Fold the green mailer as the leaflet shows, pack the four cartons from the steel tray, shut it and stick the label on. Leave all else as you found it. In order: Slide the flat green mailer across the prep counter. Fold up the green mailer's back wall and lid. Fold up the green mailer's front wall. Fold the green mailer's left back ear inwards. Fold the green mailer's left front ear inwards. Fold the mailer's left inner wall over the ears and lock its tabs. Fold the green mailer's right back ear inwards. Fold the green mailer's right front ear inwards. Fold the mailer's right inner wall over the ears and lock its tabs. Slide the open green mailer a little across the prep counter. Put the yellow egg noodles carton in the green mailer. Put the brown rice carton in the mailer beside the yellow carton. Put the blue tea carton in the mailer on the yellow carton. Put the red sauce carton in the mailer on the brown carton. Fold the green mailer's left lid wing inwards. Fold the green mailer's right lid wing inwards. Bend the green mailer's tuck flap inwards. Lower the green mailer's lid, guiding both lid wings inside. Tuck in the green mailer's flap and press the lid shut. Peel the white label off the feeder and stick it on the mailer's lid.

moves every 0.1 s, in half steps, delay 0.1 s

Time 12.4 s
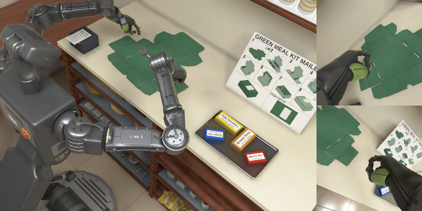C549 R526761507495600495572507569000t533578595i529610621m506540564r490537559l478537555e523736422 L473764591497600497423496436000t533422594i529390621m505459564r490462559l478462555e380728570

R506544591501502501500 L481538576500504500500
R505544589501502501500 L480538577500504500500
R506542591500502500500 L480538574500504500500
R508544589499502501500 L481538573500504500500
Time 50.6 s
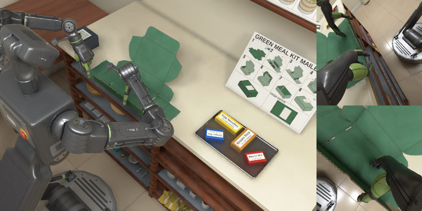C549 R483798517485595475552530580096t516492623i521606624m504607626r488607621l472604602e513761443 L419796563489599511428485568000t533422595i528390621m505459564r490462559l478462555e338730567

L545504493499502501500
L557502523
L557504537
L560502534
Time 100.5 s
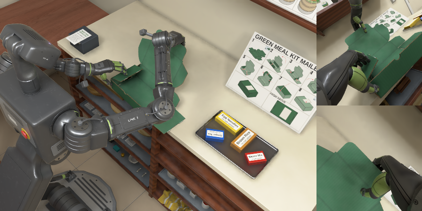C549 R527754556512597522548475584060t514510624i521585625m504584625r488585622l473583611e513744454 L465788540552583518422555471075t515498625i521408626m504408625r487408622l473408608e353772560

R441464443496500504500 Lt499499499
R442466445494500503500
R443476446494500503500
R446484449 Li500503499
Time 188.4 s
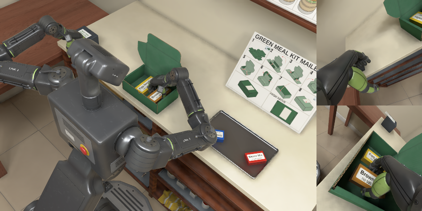C549 R513801526500600500426500567055t514510624i521579625m504579626r487580621l473574609e556768442 L415769565500600500434500425070t515496625i521411625m504411625r487411622l473412610e343736498

Rt500499500i500505500m500505500l500511500
Ri500502500l501506500
R500494497t501502500m500501499l500502500
R500470497
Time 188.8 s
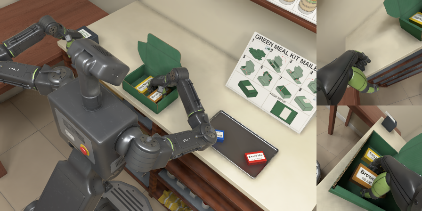C549 R513801526500600500426500567062t514508624i521585626m504585626r487585621l473586609e556768442 L415769565500600500434500425070t515496625i521411625m504411625r487411622l473412610e343736498

R499444496
R497422491500504500500m500499500
R499414484500506500500t500496500i500504500m500503500r500504500l501502500
R514426469500506500500e527462488
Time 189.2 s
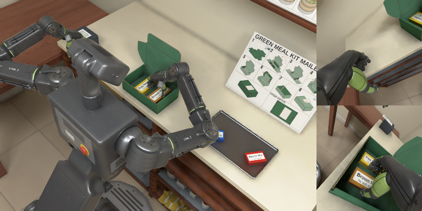C549 R512788525500600500427500568061t515509624i521585626m504585625r487585621l472587609e558761444 L415769565500600500434500425070t515496625i521411625m504411625r487411622l473412610e343736498

R530448454500508500500
R549470438500512500500l500502499
R561486428500512500500r500501500
R569492421499512501500
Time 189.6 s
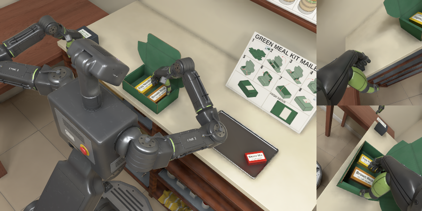C549 R518779516500600500431500573068t515505624i521588626m504588625r487588621l473589609e564758436 L415769565500600500434500425070t515496625i521411625m504411625r487411622l473412610e343736498

R569494421499512501500
R570494426500512500500
R570496429500514500500
R570496437499520501500
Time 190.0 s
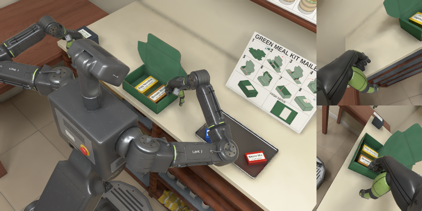C549 R535777498500600501439500580068t515505624i521588626m504588625r487589621l473587610e572759412 L415769565500600500434500425070t515496625i521411625m504411625r487411622l473412610e343736498

R571496444499524501500
R573498454499528499500
R571500461499532499500
R570500462500536500500
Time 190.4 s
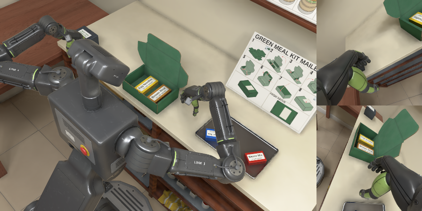C549 R551777487500600500456500590068t515505624i521588626m504588625r487589621l473587610e574757396 L415769565500600500434500425070t515496625i521411625m504411625r487411622l473412610e343736498

R565504464500536500500
R557508464500536500500
R546514464500536500500
R539518462500536500500
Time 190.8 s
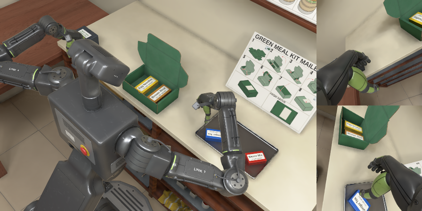C549 R564778479500600500482500598068t515505624i521588626m504588625r487589621l473587610e572755383 L415769565500600500434500425070t515496625i521411625m504411625r487411622l473412610e343736498

R536520462500534500500
R534522461500534500500
R531520464500534500500
R520512478500522500500
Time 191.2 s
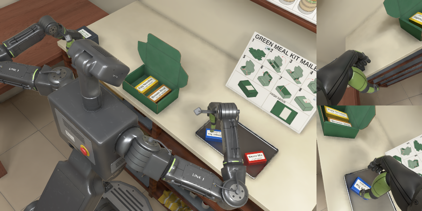C549 R571782472500600500505500600068t515505624i521588626m504588625r487589621l473587610e570754374 L415769565500600500434500425070t515496625i521411625m504411625r487411622l473412610e343736498

hold
hold
hold
hold
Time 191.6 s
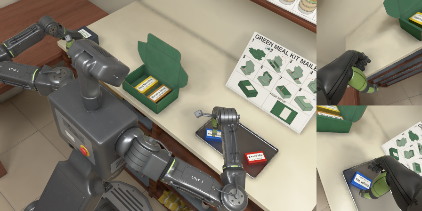C549 R573784469500600501515499599068t515505624i521588626m504588625r487589621l473587610e569753371 L415769565500600500434500425070t515496625i521411625m504411625r487411622l473412610e343736498

R500530503
R501560507
R501564507
R503548503e497506500
